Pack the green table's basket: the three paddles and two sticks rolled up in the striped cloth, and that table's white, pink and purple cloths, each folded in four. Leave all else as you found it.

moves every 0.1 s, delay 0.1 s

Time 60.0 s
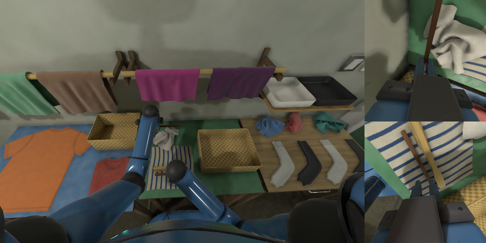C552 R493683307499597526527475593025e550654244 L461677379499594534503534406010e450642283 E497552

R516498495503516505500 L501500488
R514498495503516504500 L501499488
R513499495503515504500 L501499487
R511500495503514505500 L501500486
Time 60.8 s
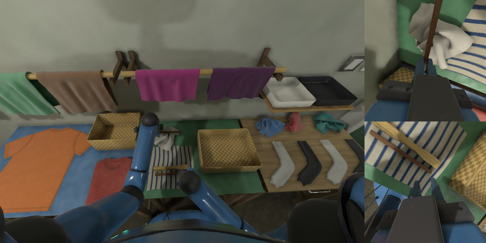C552 R504682302499594535567475570029e563652233 L462678368499594535503535406010e449647273 E497552

R509500494502515506500 L502500478499500500500
R508500494502515506500 L503500476498500500500
R507500494503515506503 L503500476
R506500495503514506500 L503500476498500499500
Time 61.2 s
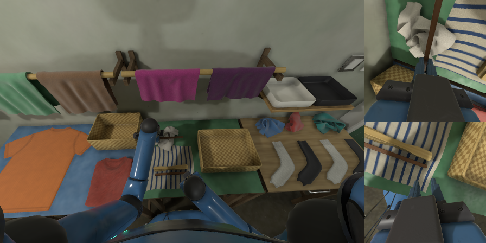C552 R508682300499592539586481548033e568651229 L463677357498594533503533406010e449650265 E497552

R505500495502513506500 L503501474
R503500495502512505500 L503501473498500500500
R502500495503511505500 L503501473498500500500
R501500495503510505500 L504501471497500500500
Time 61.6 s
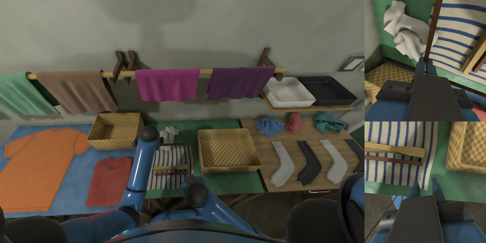C552 R510682297499590543595487529033e573650227 L464678345499595531503531405010e447652256 E497552

R501500496503510505503 L505502467497500500500
R500501496502510506500 L505503463497500500500
R500501496502509505500 L505504460496500500500
R500501496503508504500 L505505461495500499500
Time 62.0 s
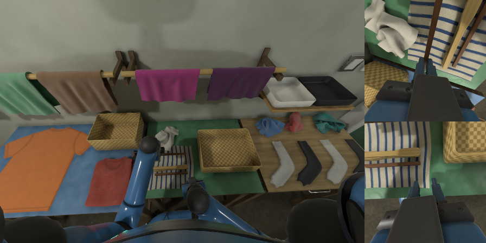C552 R510683295499588547599494514033e577648226 L466679329499596526503526404010e445653245 E497552

R500502496502507504500 L505505464495500499500
R500502497501505504500 L504506470495500500500
R500502498501503502500 L503507477495500500500
R500502499 L502508485495500499500
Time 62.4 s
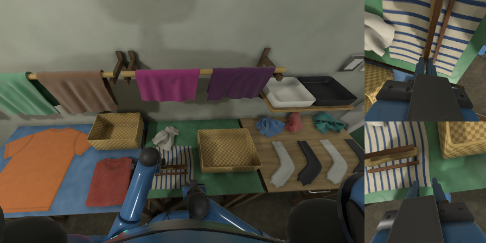C552 R510683294498587550600500504036e580648227 L468681315499598519503519402010e442654235 E497552

R500502499500501500500 L501510491496500500500
R499502499 L501511494496500500500
L501509495
L500505498499500500500
